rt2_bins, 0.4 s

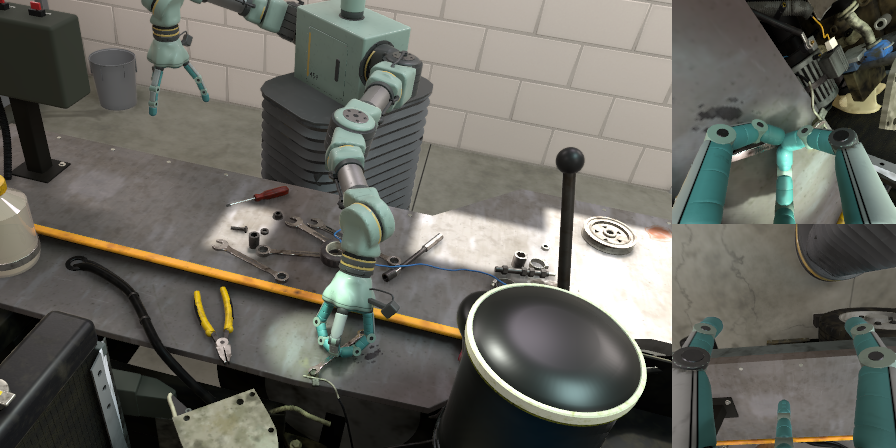R 507 -107 121, 0 0 -100, 0 100 0, 142, tips 0 -82 147, 71 41 147, -71 41 147. L 634 678 -12, 43 27 -86, 74 44 51, 3, tips 0 5 130, 11 -2 132, -11 -6 133. Camera 1146 1161 796, -56 -57 -60, -75 65 9

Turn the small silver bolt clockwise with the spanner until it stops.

0 128 128 128 128 128 128 0 128 128 128 128 128 128 128 128 128 128 128 128 128 128 128 255 128 130 129 130 126 130 126 126 130
